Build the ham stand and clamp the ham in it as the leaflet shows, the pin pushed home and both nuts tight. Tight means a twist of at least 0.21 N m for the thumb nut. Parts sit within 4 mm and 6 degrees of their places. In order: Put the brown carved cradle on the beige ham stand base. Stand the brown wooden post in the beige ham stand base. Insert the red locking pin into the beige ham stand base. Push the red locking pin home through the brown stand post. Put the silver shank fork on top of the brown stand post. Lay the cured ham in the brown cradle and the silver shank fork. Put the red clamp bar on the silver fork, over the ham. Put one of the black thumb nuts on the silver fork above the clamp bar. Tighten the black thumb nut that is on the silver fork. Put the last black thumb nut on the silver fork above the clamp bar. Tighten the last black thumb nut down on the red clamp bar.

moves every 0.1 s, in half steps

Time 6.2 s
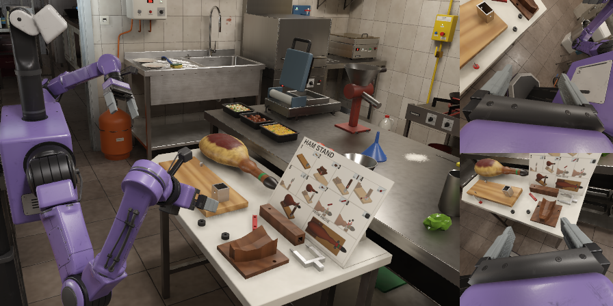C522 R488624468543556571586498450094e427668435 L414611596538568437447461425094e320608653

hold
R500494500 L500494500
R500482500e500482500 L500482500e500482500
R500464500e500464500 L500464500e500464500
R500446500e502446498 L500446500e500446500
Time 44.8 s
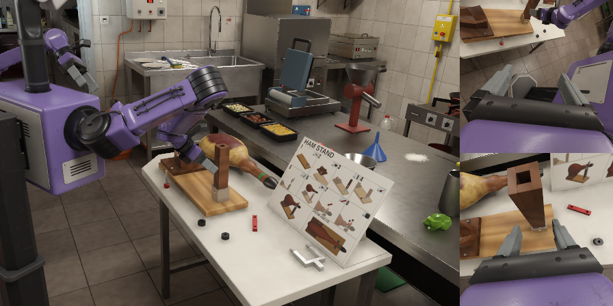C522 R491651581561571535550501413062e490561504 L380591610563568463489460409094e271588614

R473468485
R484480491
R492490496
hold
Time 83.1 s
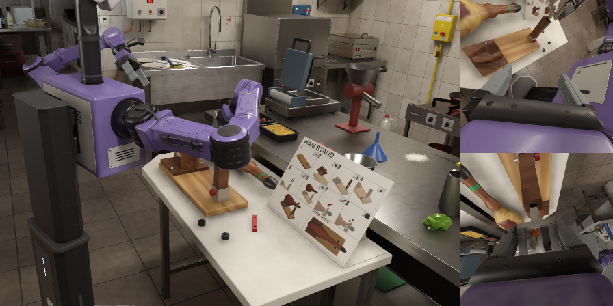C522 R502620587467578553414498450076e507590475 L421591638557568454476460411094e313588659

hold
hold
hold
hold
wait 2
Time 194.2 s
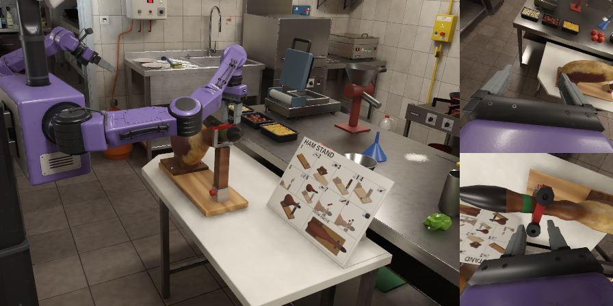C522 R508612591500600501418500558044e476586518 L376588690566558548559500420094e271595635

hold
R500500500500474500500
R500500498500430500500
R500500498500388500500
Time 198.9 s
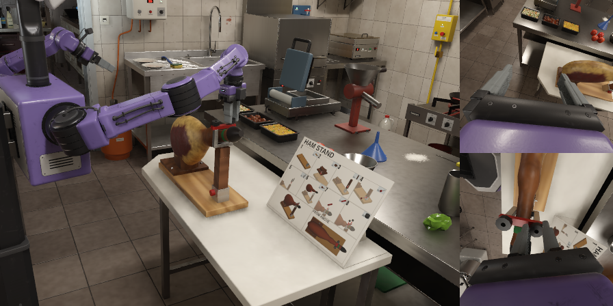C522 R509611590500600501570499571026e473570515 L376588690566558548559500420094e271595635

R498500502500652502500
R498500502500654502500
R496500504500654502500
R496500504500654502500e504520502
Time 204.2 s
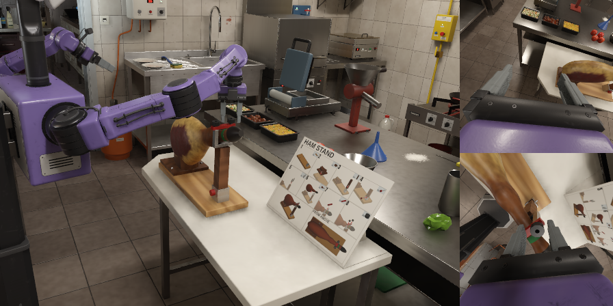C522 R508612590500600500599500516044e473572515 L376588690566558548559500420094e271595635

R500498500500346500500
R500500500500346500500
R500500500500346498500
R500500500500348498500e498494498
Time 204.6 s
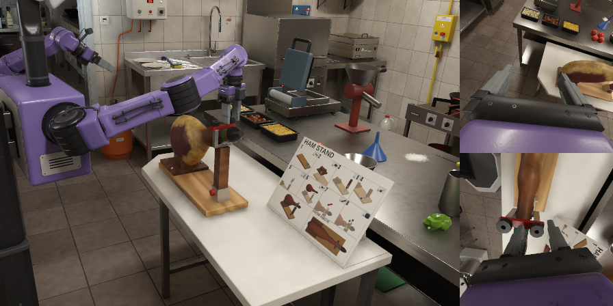C522 R508611591500600501554499584044e473570515 L376588690566558548559500420094e271595635

R500500500500348500500
R500500498500372500500
R500500500500416500500
R500498500
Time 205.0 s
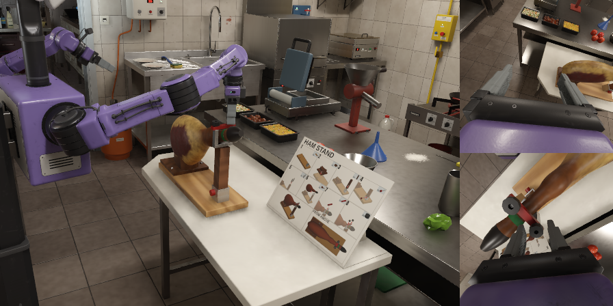C522 R508612591500600501496499600044e472569515 L376588690566558548559500420094e271595635

hold
R500498500500496500500
hold
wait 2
R502500498
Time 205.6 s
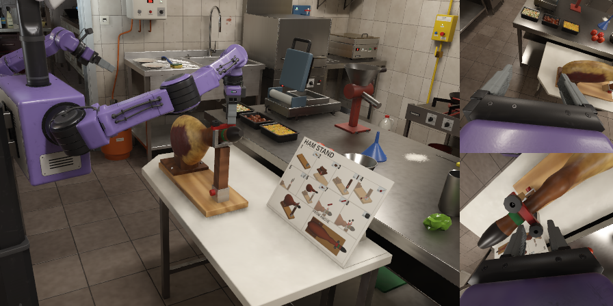C522 R508611591500600501489499599044e472569515 L376588690566558548559500420094e271595635

R502502498500500500460
R502502498500500500460
R502502498500500500467
hold
R502500500500508500500
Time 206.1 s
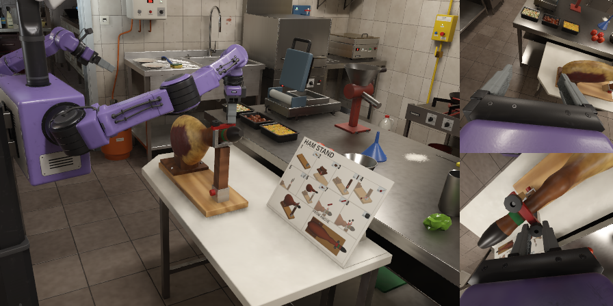C522 R508611590500600501489499599026e472569515 L376588690566558548559500420094e271595635

R502502500500546500500
R500502500500592500500
R500502500500628500500
R500502500500646500500
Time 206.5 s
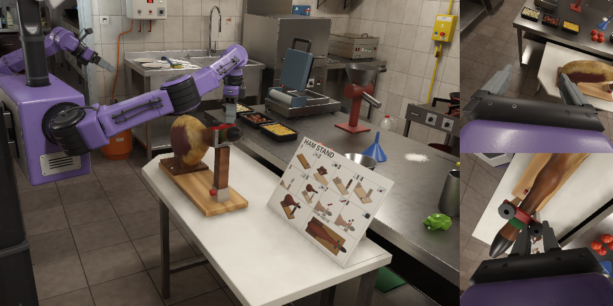C522 R508611590500600501526499596026e473569515 L376588690566558548559500420094e271595635

R500502502500650502500
R500502502500652502500e506518504
R500502502500652502500
R498502502500654500500
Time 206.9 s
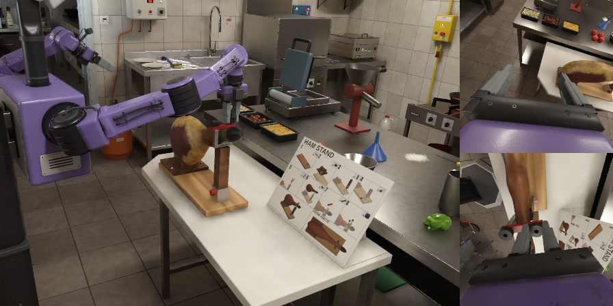C522 R508611591500600500583500555026e473571516 L376588690566558548559500420094e271595635

R498502502502654500500
R498502502502654500500
R498502502502654500500
R498502502500654502500
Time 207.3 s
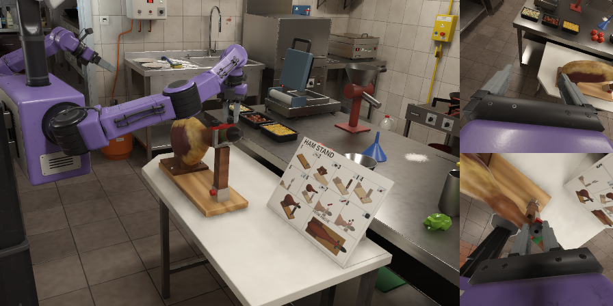C522 R508611591500600501594500465026e474573516 L376588690566558548559500420094e271595635

R498502502500654502500
R498502504500652502500
R496502504502652502500e506522504
R496502504502652502500
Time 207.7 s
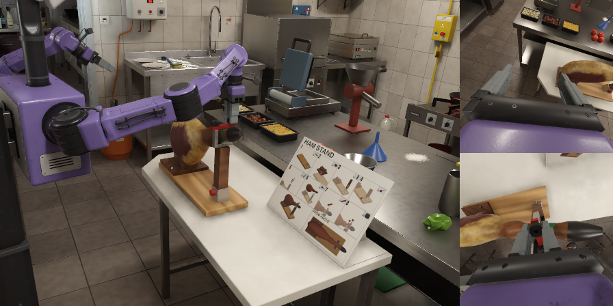C522 R508611591501600500537500407026e474575516 L376588689566558548559500420094e271595635

R496502504502654502500
R496502504502654502500
R496502504502654502500
R496502504502654502500
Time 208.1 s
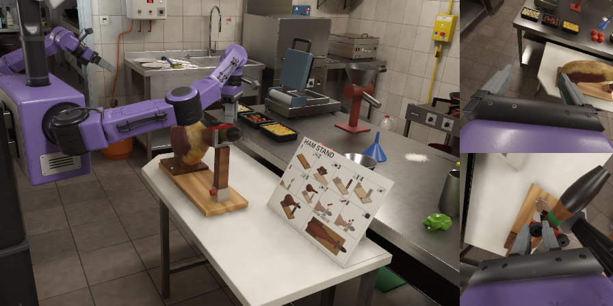C522 R508612591501600500465500406026e475578517 L376588689566558548559500420094e271595635

R498502504502652502500
R498502504502652502500
R498502504502652502500e503528510
R498502504502654502500
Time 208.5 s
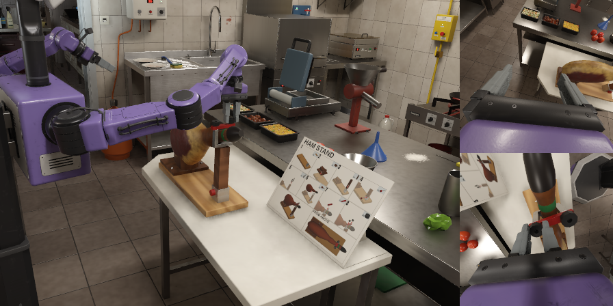C522 R508612591500600500404500472026e475581517 L376588689566558548559500420094e271595635

R498502504502654502500
R498502504502646502500
R498502504500608502500
hold
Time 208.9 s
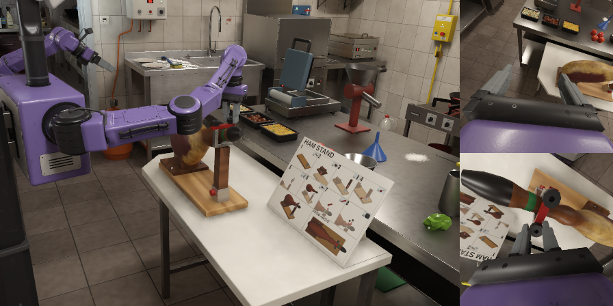C522 R508612591500600501412500548026e475585519 L376588689566558548559500420094e271595635

hold
hold
hold
hold
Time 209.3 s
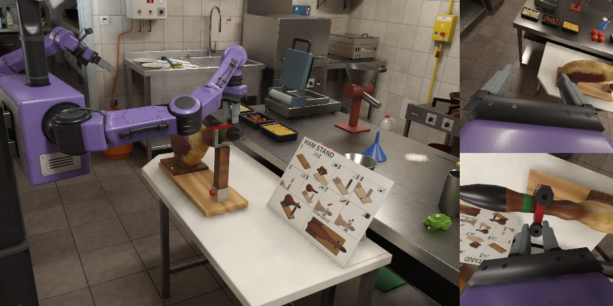C522 R508612591500600500418500558026e475585519 L376588689566558548559500420094e271595635

R498502502502500500518
hold
hold
hold
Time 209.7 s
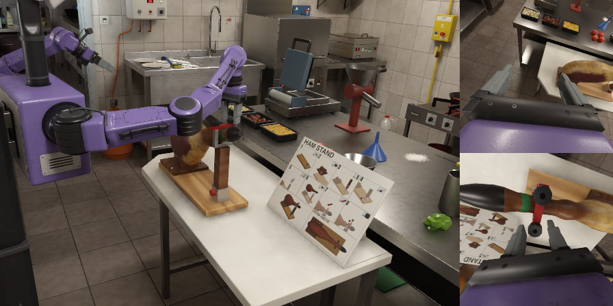C522 R508612591500600501419500558044e475586519 L376588690566558548559500420094e271595635

R500498498500474500500
R500498498500430500500
R500498500498388500500
R500500500498362500500
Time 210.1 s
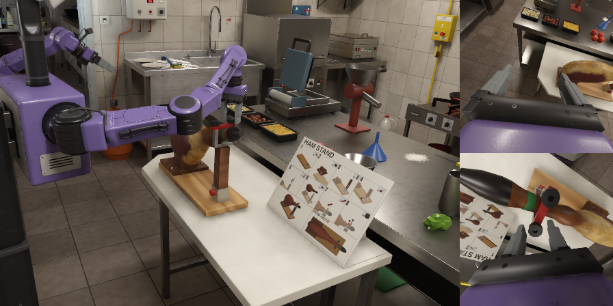C522 R508612591500600501406500533044e475584518 L376588690566558548559500420094e271595635

R500500498500350498500
R500500498500348498500
R500500498500346498500
R500498498500346498500
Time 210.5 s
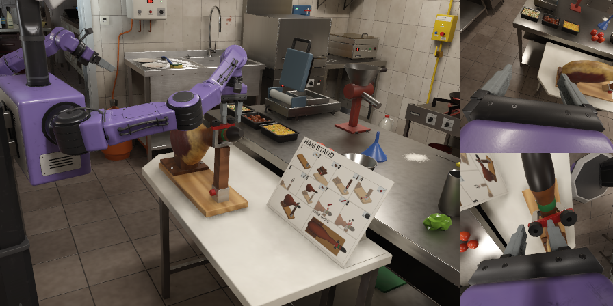C522 R508612591500600501411501454044e475581517 L376588690566558548559500420094e271595635

R500500500500346500500
R500498500500348500500
R500500500500348500500
R500500498500348498500e498486494
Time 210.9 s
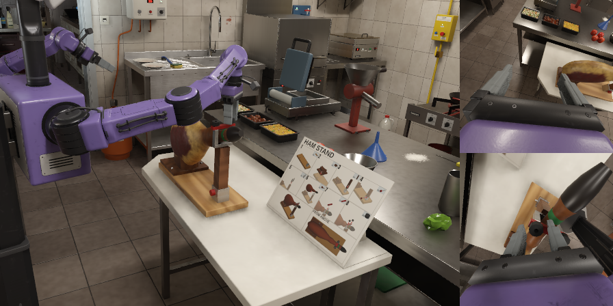C522 R508612591500600501475501403044e475577516 L376588690566558548559500420094e271595635

R500500498500346498500
R500500498500346498500
R502500500500346498500
R500500500500348498500
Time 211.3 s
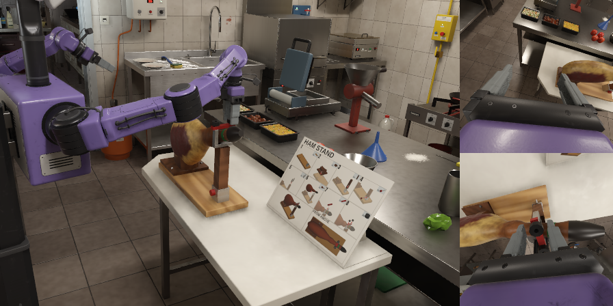C522 R508612591500600500555500417044e474575516 L376588690566558548559500420094e271595635

R500498500500348500500
R500498500500346500500
R500498500500346500500
R500500500500346498500e498492498
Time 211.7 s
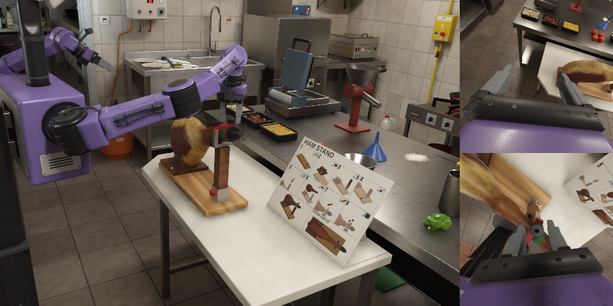C522 R508612591500600501597500474044e473572515 L376588690566558548559500420094e271595635

R500500500500346498500
R500500500500348498500
R500500500500348500500
R500500500500348500500
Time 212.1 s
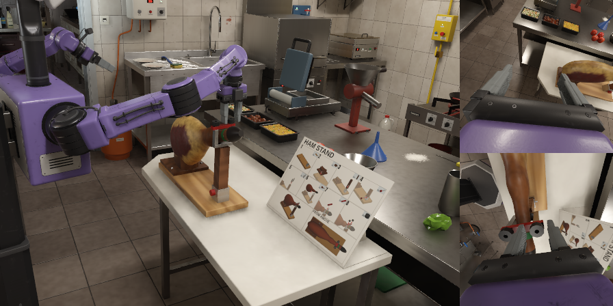C522 R508612591500600501578499563044e473571515 L376588690566558548559500420094e271595635

R500500500500372500500
R500498500500416500500
hold
R500500498
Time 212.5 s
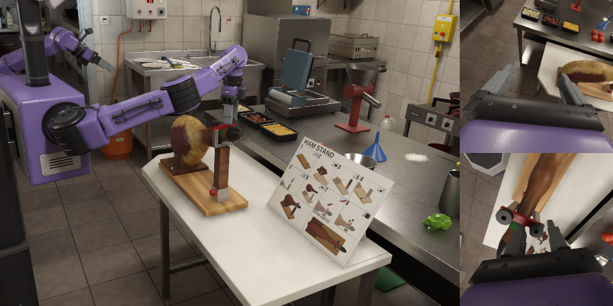C522 R508612591500600501532499595044e473569515 L376588690566558548559500420094e271595635

R500500498500496500500
hold
R500500500
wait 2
R500500500500500500460
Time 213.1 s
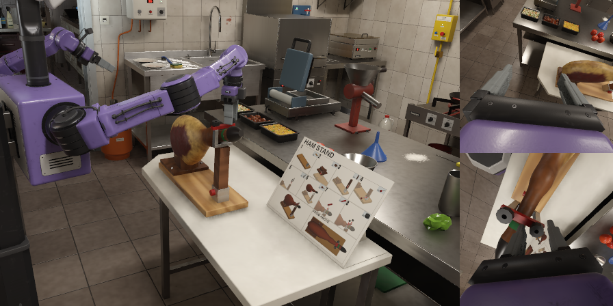C522 R508612591500600501531499595044e473569515 L376588690566558548559500420094e271595635

R500500500500500500460
R500500500500500500465
hold
R500500500500524500500
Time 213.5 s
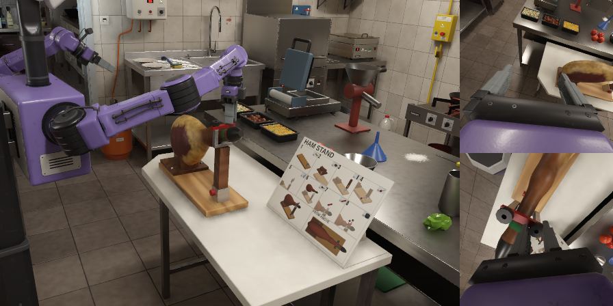C522 R508612591500600501531499595027e473569515 L376588690566558548559500420094e271595635

R500500500500570500500
R500500500500612500500
R500500500500638500500e506516500
R500500500500648502500
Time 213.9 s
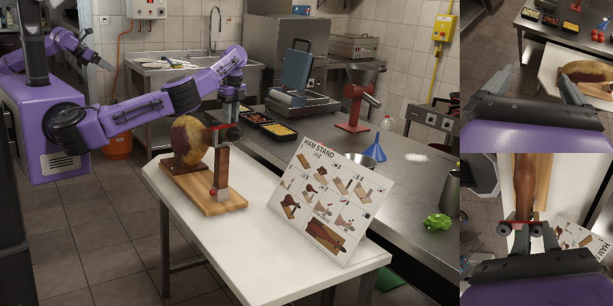C522 R508612591500600500577500563027e473570515 L376588690566558548559500420094e271595635

R500500500500652502500
R500500500502654502500
R500500500500654500500
R498500500500654500500
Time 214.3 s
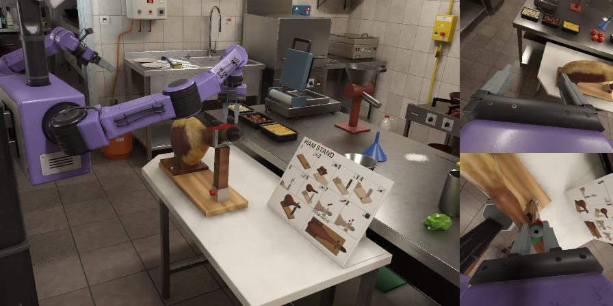C522 R508612591500600500599500485027e474572516 L376588690566558548559500420094e271595635

R498500502500654500500
R498500502502654500500
R498500502502652502500
R498500502502652502500
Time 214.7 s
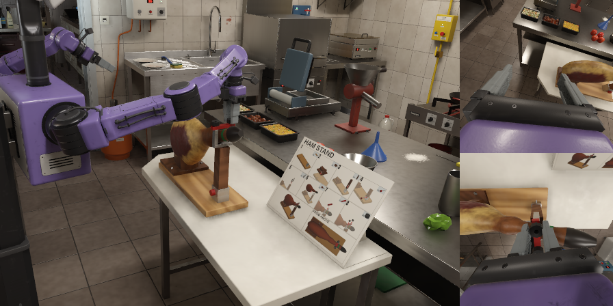C522 R508612591500600500555500417027e474574516 L376588690566558548559500420094e271595635

R498500502502652502500e506524504
R498500504502654502500
R498500504502654500500
R498500504502654500500
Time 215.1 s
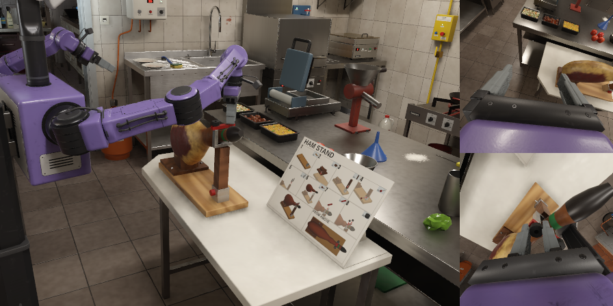C522 R508612591500600500476500403027e475577517 L376588689566558548559500420094e271595635

R498500504502654500500
R496500504502654502500
R498500504502656502500
R498500504502654502500
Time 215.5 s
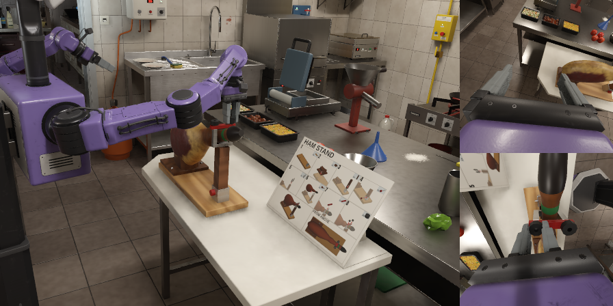C522 R508612591500600500417500444025e475580517 L376588690566558548559500420094e271595635

R500500502502654500500
R498500502502656500500
R498500502500658502500
R496500500500634502500
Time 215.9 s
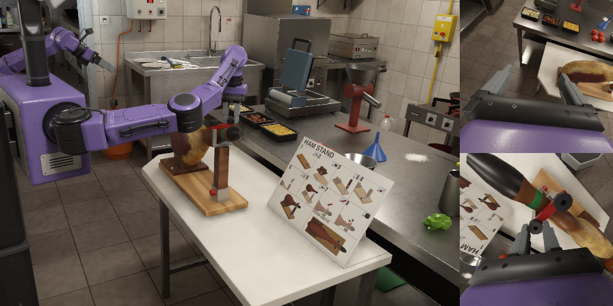C522 R509612591501600501405500533027e475583518 L376588690566558548560500420094e271595635

R496500498500588502500
hold
hold
hold
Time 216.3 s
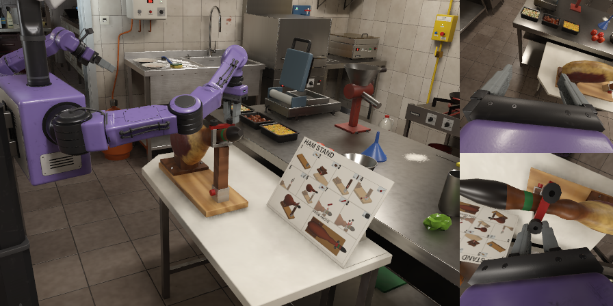C522 R509612591501600501417500556025e475584518 L376588690566558548559500420094e271595635

hold
hold
hold
R494500502500500502509
R496500504500494502500
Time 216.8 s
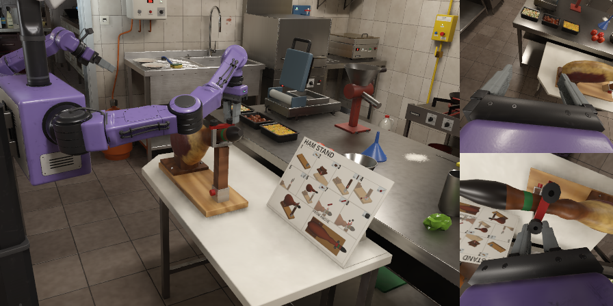C522 R509612591501600501418500557026e475584519 L376588690566558548559500420094e271595635

R496502508500488500500
R497502512502480500500
R499502512502480500500
R499502510502484500500
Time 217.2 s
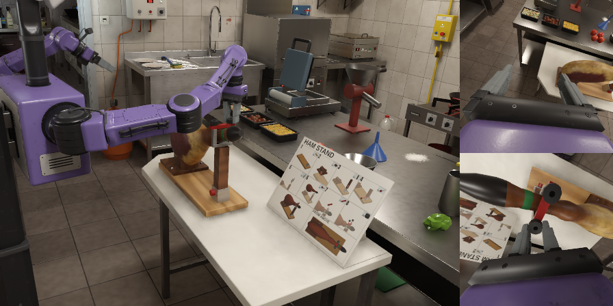C522 R509612592501600501414500551026e475584520 L376588689566558548559500420094e271595635

R502502502
R504502496
R504500492
R507500490
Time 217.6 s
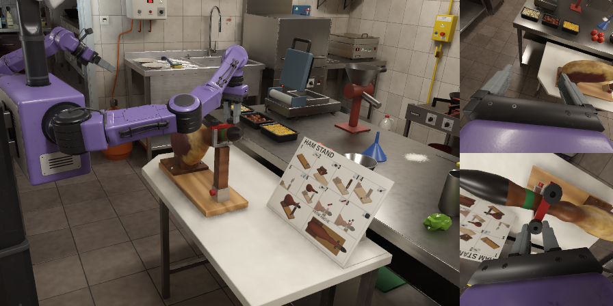C522 R509612592501600502412500547026e475584519 L376588690566558548559500420094e271595635

hold
R504500494498500500518
hold
hold
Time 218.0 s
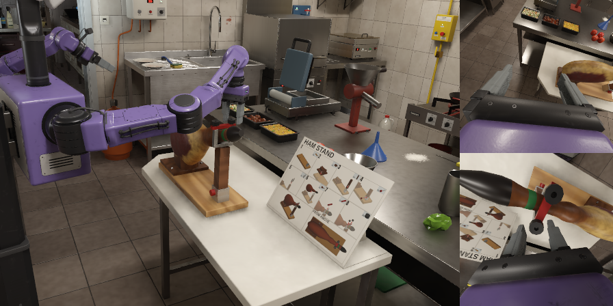C522 R510612591500600501412500547044e475584519 L376588690566558548559500420094e271595635

hold
R500498500
R500486500
R498470498500498500500
R496450492498488496500
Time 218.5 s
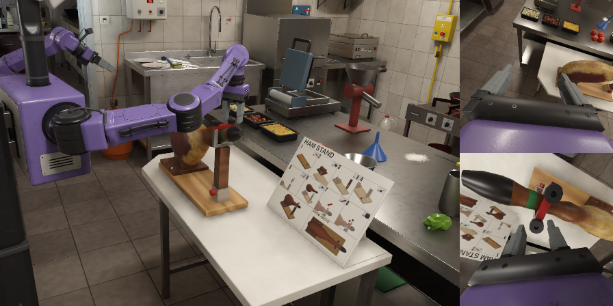C522 R510610591500600501412500547044e475583519 L376588690566558548559500420094e271595635

R495434484496476492500
R491430472491454482500
R488434459487432473500
R485444449484416467500e505462434
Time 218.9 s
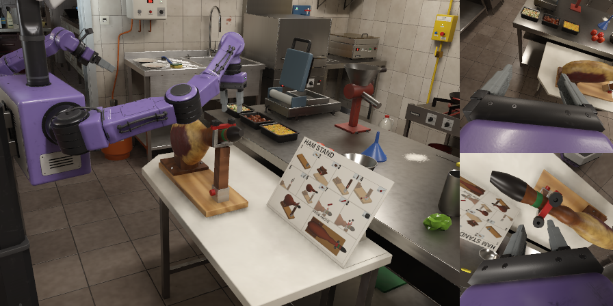C522 R509600588509600498404509528044e474575516 L376588690566558548559500420094e271595635

R483454443482406465500e508472424
R481466443480404465500e506482416
R481478445478402465500e506492414
R481488447478402463500
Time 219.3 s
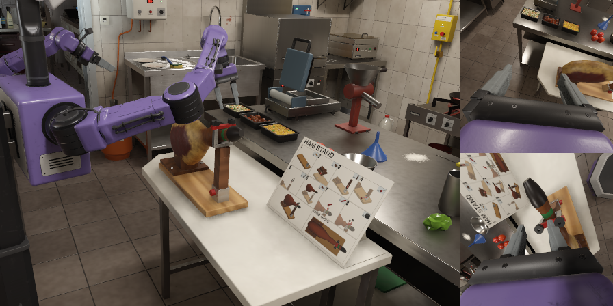C522 R506594579529596499407528476044e476572503 L376588690566558548559500420094e271595635

R481498449478402463500
R479506449480402463500
R477514449480402463500
R477520451480402463500
